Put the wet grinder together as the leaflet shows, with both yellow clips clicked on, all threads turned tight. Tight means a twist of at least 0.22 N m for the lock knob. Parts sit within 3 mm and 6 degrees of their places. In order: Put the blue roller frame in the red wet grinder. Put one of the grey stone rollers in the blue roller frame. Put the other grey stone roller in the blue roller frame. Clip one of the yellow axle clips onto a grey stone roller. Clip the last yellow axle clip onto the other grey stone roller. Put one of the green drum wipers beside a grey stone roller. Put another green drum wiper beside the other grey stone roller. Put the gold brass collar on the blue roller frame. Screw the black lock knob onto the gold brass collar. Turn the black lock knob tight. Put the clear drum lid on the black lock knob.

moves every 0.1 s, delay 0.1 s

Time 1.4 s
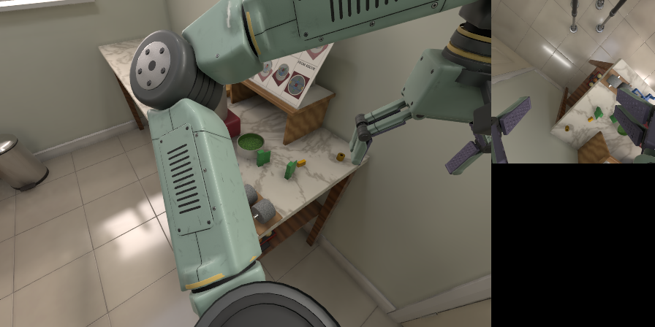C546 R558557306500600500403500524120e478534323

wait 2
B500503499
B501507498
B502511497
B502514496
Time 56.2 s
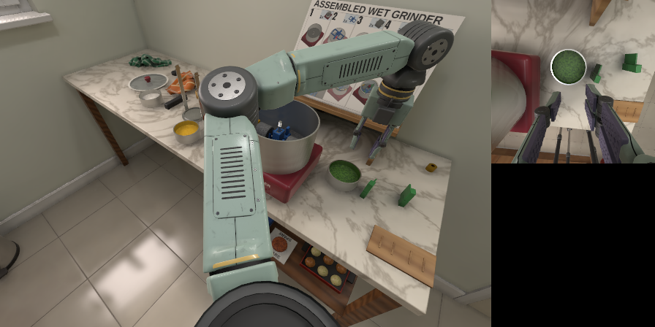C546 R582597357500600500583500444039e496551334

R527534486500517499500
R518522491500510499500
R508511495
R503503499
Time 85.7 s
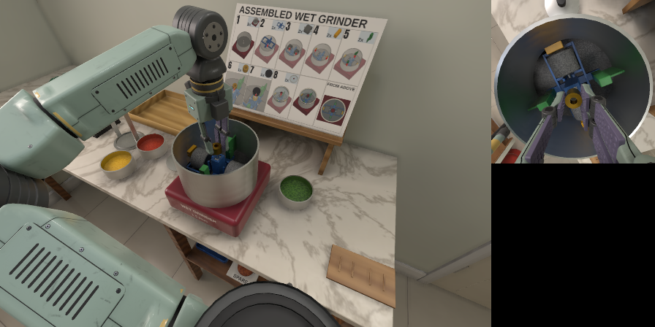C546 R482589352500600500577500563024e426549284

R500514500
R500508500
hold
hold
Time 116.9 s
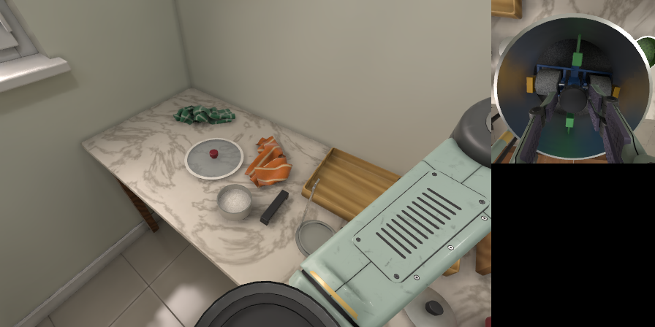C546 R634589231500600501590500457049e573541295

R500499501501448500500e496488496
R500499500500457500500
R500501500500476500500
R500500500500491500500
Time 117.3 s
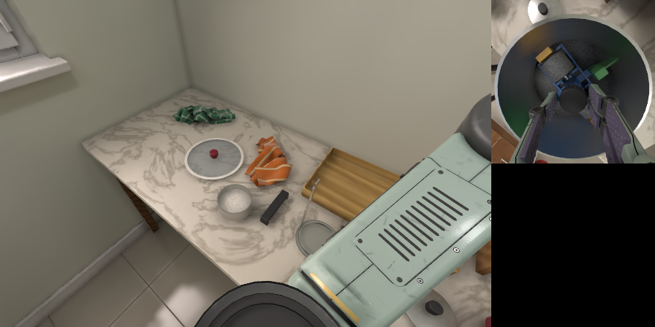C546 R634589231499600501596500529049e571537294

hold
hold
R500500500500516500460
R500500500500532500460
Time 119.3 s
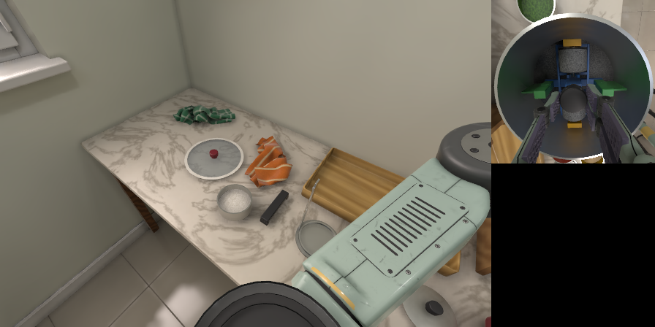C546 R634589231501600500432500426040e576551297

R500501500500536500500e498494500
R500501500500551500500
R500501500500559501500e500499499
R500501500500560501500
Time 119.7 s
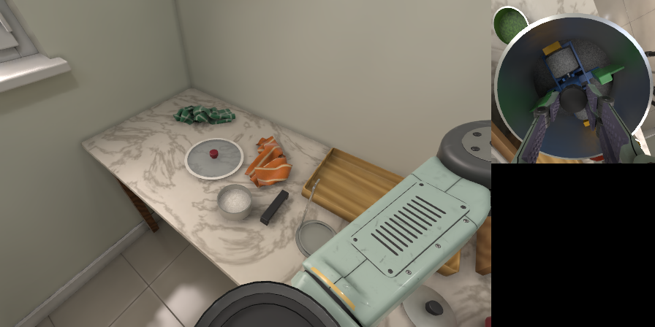C546 R634589231501600499405500468040e576551297

R500501500500560500500e502503499
R500501500500560500500e500497499
R500501500500560501500
R500501500500560500500
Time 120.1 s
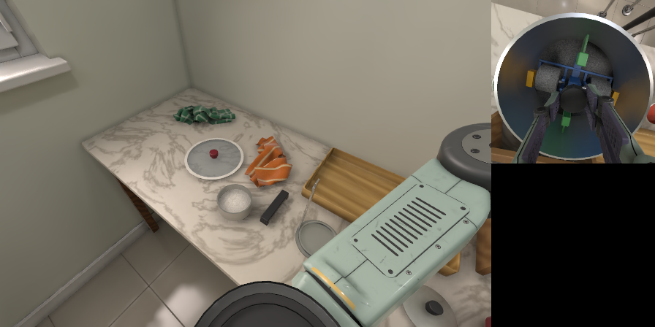C546 R634589231500600499414500551040e576551297

R500501500500560500500e500498499
R500501500501560500500
R500501500500561500500e501501499
R500501500500561500500
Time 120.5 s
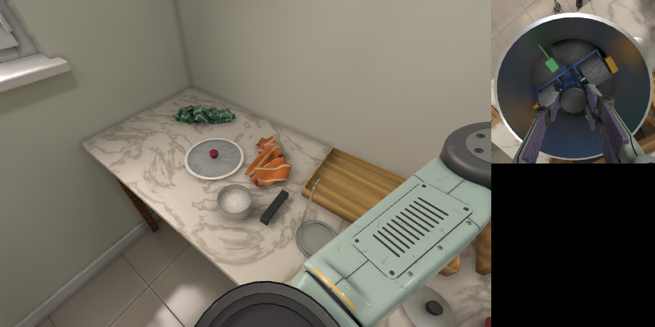C546 R634589231499600500481500598040e576551296

R500501500501553500500
R500500501501543500500e499496499
R500500501500524500500
hold
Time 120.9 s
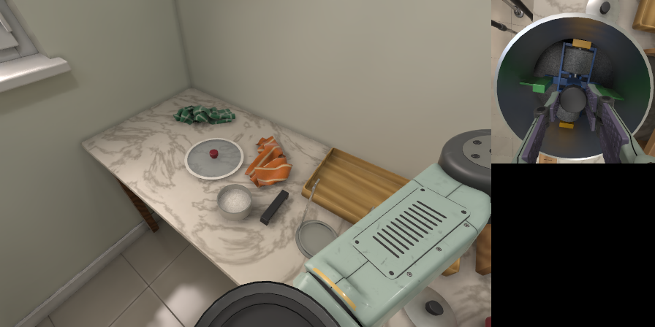C546 R634589230499600500553500585040e577552296

hold
R500500500501500500500e499496499
hold
hold
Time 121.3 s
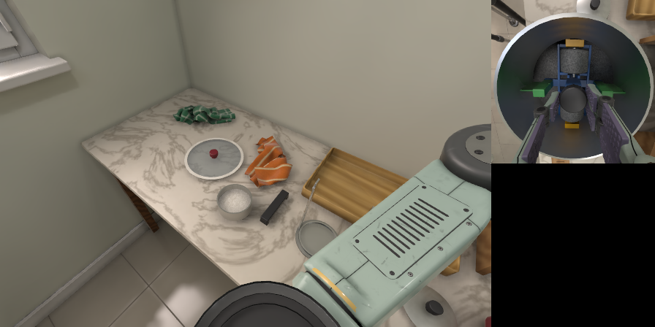C546 R634589230499600500560500580040e576551296

R500500501501484500510
R500500501501467500509
R500500500500453500500
R500500500500445500500
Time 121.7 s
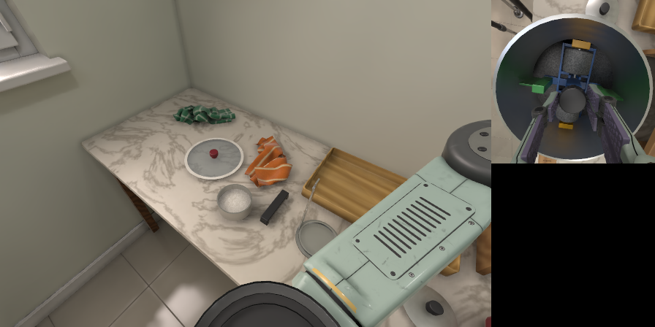C546 R634589231499600501541500591048e576549296

R500500500500441500500
R501500500500439500500
R500500500500440500500
R500500500500440500500e495490500
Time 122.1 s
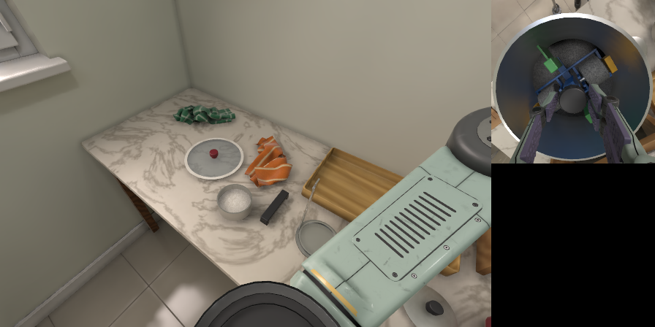C546 R634589231499600500462500592049e574544296

R500500500500439500500e497495501
R500500500500440500500e500501501
R500500500500439500500e500502501
R500500500500440500500e499500501
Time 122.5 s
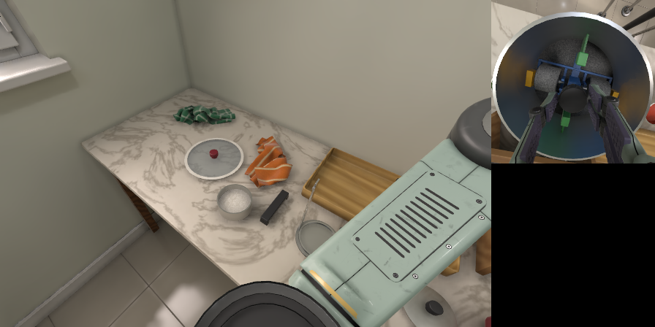C546 R634589231499600499405500531049e572542296

R500499500501439500500e500501501
R500500500501440500500
R500501500500440499500e501502501
R500500500500439499500
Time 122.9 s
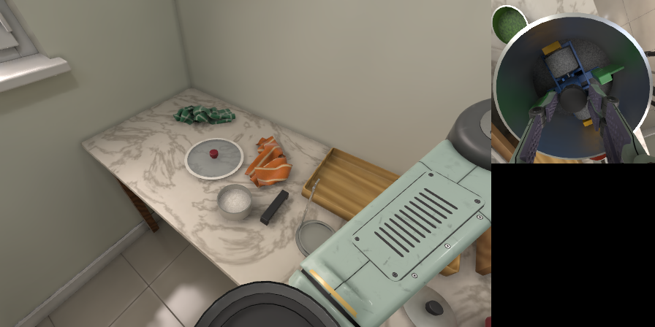C546 R634589231500600499414500448049e572541296

R500500500500438500500e501504501
R500499500500439500500e501500499
R500501500500439500500e501502499
R500500500500439500500e500500499
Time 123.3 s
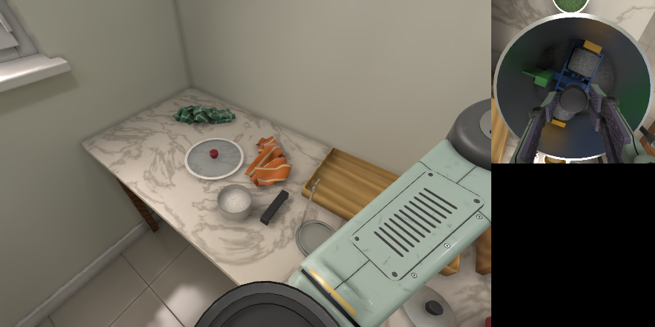C546 R634589231501600500483500401049e572542296

R500500500500439500500e500498498
R500499500500438500500e502501499
R500500500500440500500
R500501500500440500500e501500499
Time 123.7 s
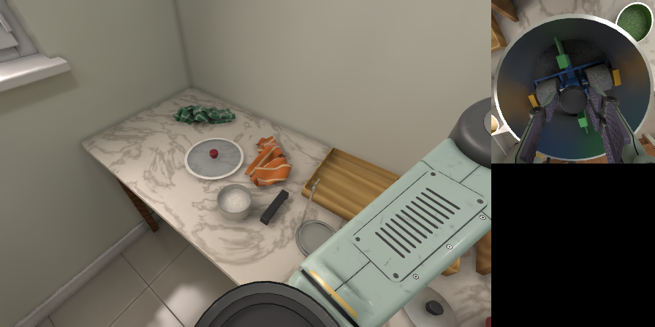C546 R634589231501600501565500424049e573541296

R500500500500440500500e501501499
R500500500500441500500
R500500500500447500500
R500499500501458500500
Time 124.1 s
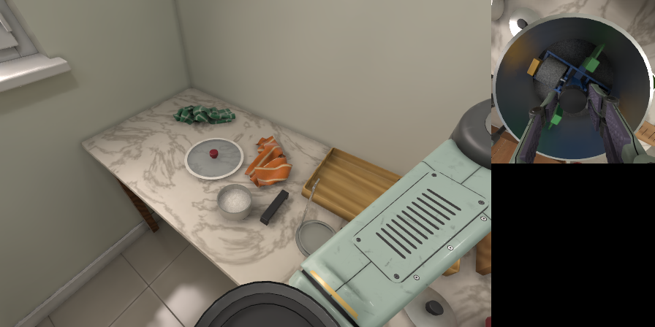C546 R634589231500600501600500499049e572540295

R500500500500475500500
R500500500
hold
hold
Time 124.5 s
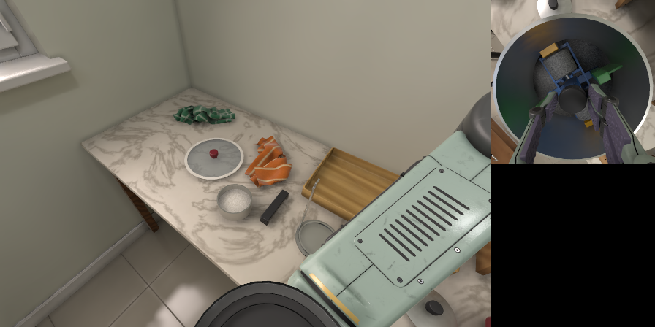C546 R634589231499600501593500538049e571537294

R500500500500516500460e503507502
R500500500500533500460
R500500499500547500460
R500500500500555500460
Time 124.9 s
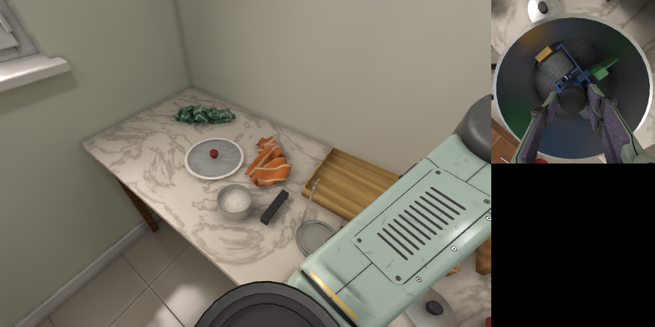C546 R634589231500600501599500516042e572539295

R500500500500559500490
R500500500500560500490
R500500500500560500490e506517503
R500500500500560500500
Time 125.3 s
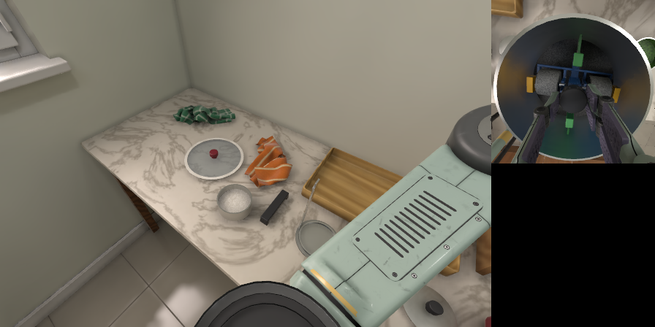C546 R634589231500600501579500439040e574545296

R500500500500560500500
R500500500500561500500
R500500500500562500500e500502501
R500500500500562500500
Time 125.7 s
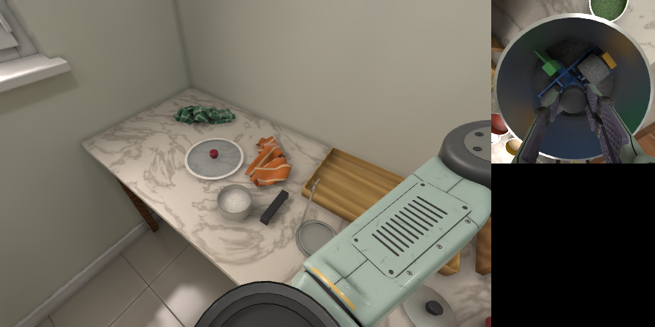C546 R634589231501600500507500400040e576551297

R500500500500560500500
R500500500500560501500e499499500
R500500500500561501500
R500500500500561500500
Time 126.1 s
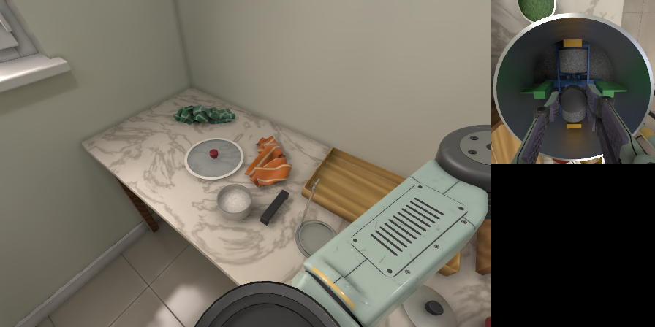C546 R634589230501600499428500431040e576551297

R500500500500560500500e499497500
R500500500500561501500
R500500500500561501500e501500499
R500500500500561501500e500496498
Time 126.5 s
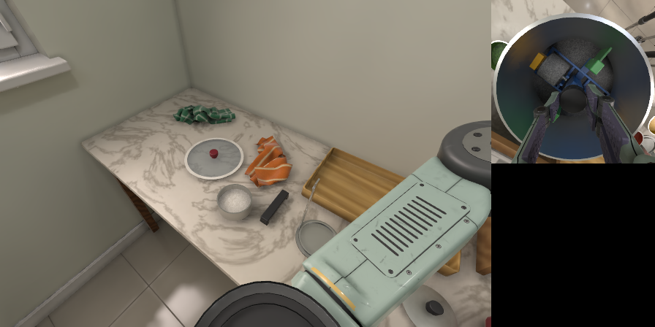C546 R634589230500600499400500509040e576551297

R500500500500560501500
R500500501500561501500e502501498
R500500501501560500500e500497498
R500500500501558500500
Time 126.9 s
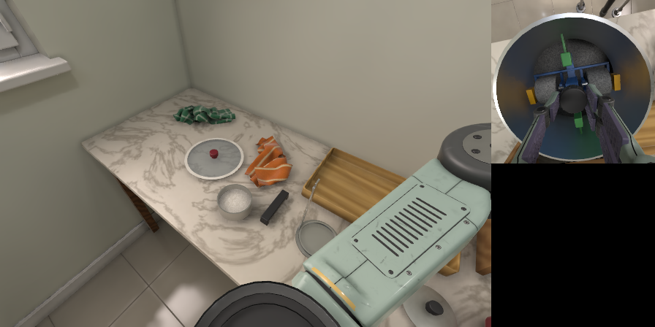C546 R634589230499600499443501582040e576551297

R500500500501545500500
R500500500501530500500
R500500500501522500500
R500500500501520500500e499495499
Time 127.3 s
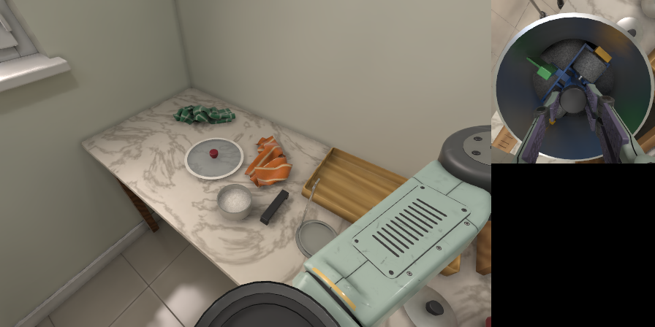C546 R633589230499600500504500600040e577552296

R500500500501520500500e496487499
R500500500501522500500
R500500500501528500500
R500500500501532500500
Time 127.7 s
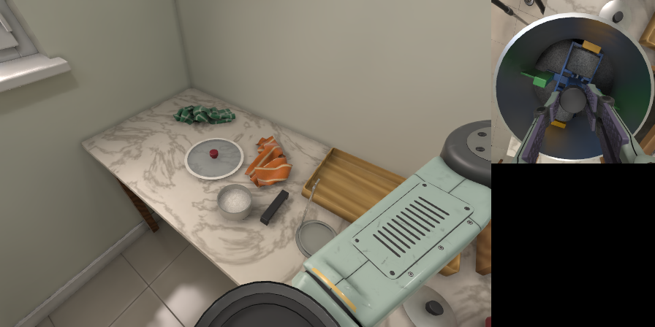C546 R634589231499600500533500595040e576550296

R500500500501523500500
hold
hold
hold
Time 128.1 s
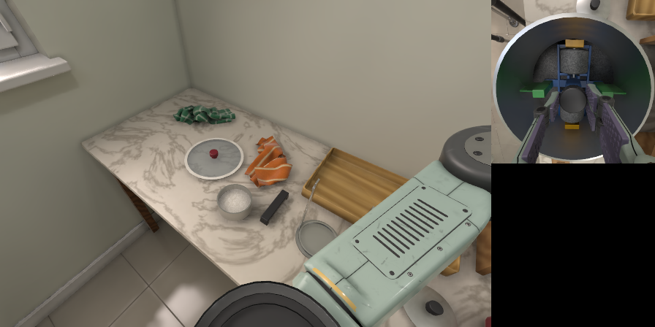C546 R633589231499600500560500580040e577552296

R500500500501485500510
R501500500501469500509
R501500500501455500500
R500500500500447499500
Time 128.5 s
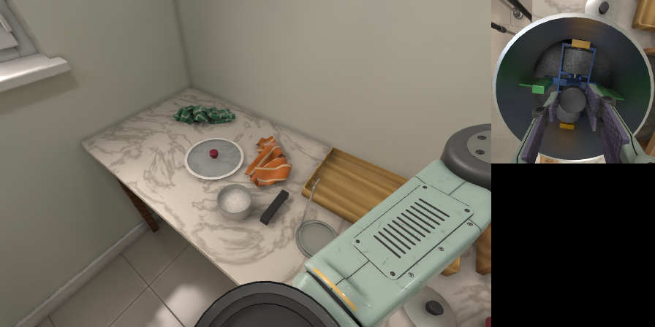C546 R634589231499600501543500590046e577550296

R500500500500443499500
R499500500500442500500
R500500500500443500500
R500500501500443500500e492483499
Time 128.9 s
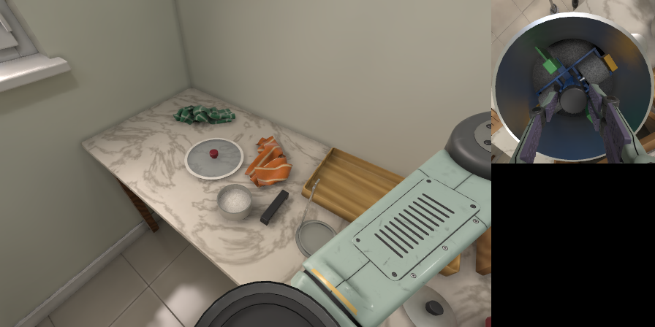C546 R634589230499600500466500594050e574546296

R500500501500443499500e495490500
R500499500500443499500e498497501
R500500499500441500500e499499501
R500500500500442500500e500502501
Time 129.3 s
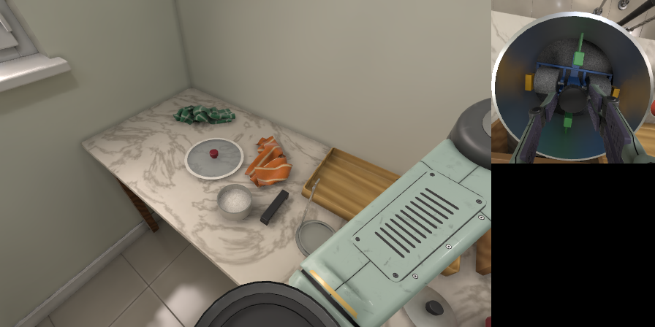C546 R634589231500600500408500540050e572542296

R500500500500442500500
R500501500500442499500e500503502
R500500500500442499500
R500500500500442500500e501502501
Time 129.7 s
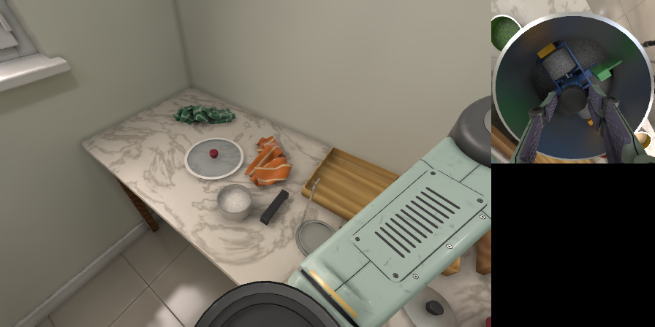C546 R634589231501600500408500460050e572541296

R501499500500442500500e501502500
R500500500500442500500e500501500
R500500500500442500500e500501500
R500500500500443499500
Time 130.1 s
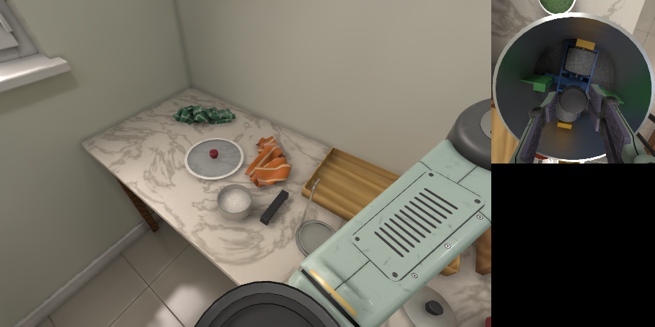C546 R634589231501600500467500406050e572542296

R500500500500450499500e501501500
R500500500500460500500e503506500
R500500500500476500500
R500500500500491500500
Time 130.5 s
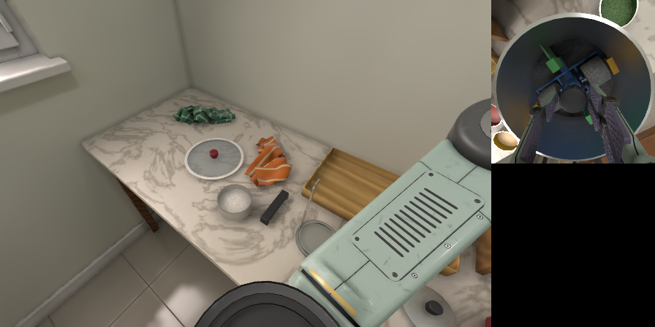C546 R634589231501600501537500407050e573542296

hold
hold
R500500500500516500460
R500500500500533500460
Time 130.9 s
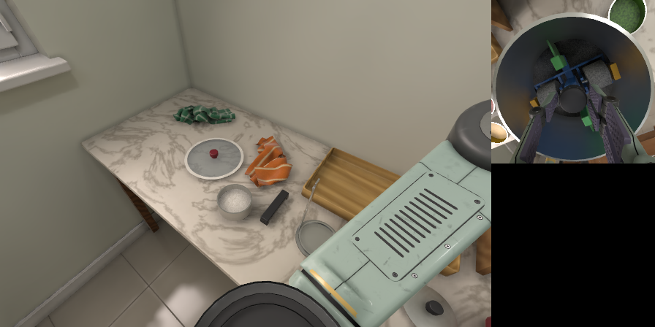C546 R634589231501600501544500410050e573542296

R500500500500548500460
R500501500500556501500
R500501500500559500500
R501501500500561500500
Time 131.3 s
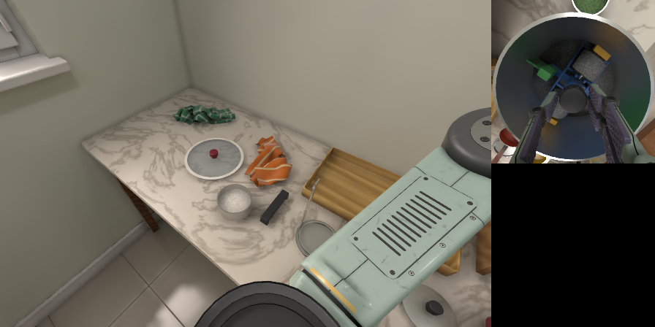C546 R634589231501600500485500401049e574546297

R500500500500561500460
R500500500500561500490e503505499
R500500500500561500490
R500500500500559500490
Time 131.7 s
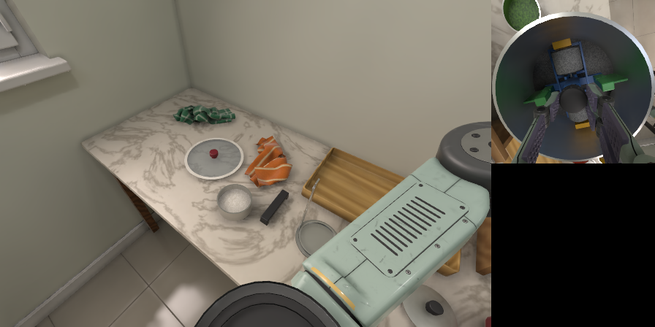C546 R634589231501600499415500447040e576551297

R500500500500543500500
R500500500500525500500e499497500
R500500500500515500500e497489499
R500500500500513500500e496489500
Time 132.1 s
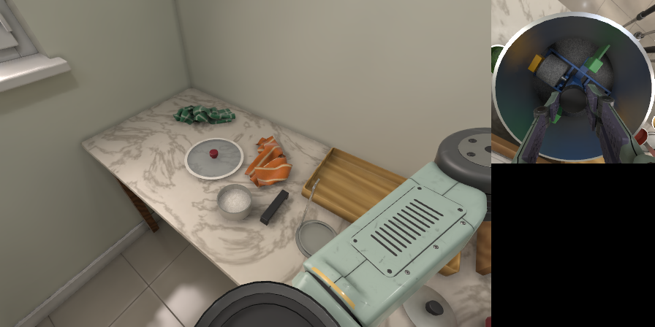C546 R634589231500600499400500507040e576553297

R500500500500513500500
R500500500500514500500
R500500500500519500500
R500500500500525500500
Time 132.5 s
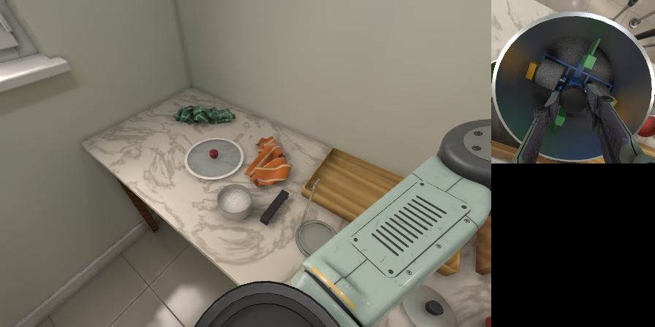C546 R634590231500600499403500526040e576550297

R500500500500527500500
R500500500500527500500
R500500500500528500500e499495499
R500500500500528500500e497491499
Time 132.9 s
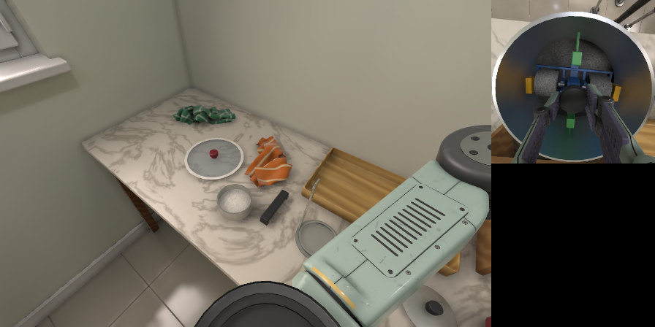C546 R634590231500600499419500559040e577552297

R500500500500528500500
R500500500500528500500
R500500500500528500500
R500500500500528500500
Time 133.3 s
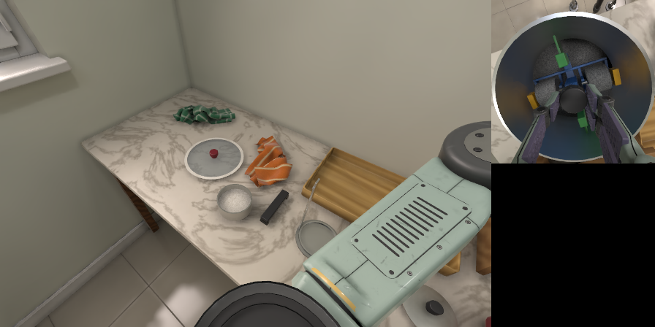C546 R634589231499600499448500586040e576551297

R500500500501528500500e499494499
R500500500501527500500e497490499
R500500500500520500500
R500500501501513500500
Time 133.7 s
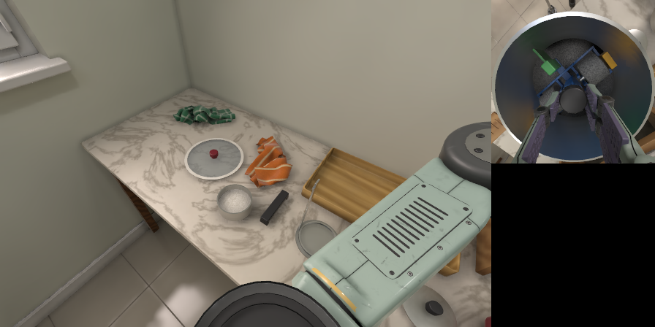C546 R634590230499600500486500599040e576550297

R500500501501510500500
R500500500500510500500
R500500500501509500500
R500500500501510500500
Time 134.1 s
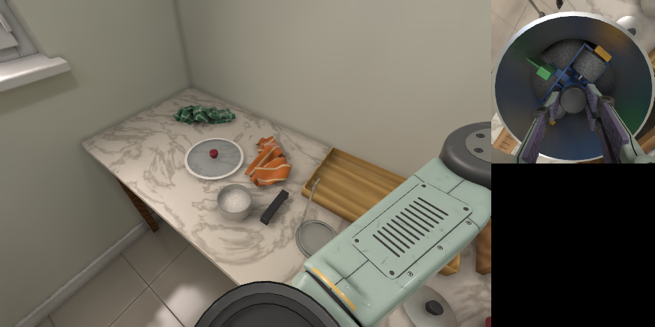C546 R634590231499600500503500600040e576551297

R500500500500517500500
R500500501501524500500
R500500501501527500500
R500500501501525500500
